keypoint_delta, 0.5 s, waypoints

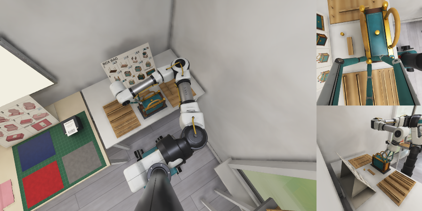R -151 962 406, 27 95 15, -11 18 -98, 16, tips 0 -15 199, 12 6 199, -12 8 199. Base. Camera 1114, 0 93 36, 100 0 0

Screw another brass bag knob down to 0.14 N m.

R500500500515502469486500531t500507498i491499498m507492497 B500500500
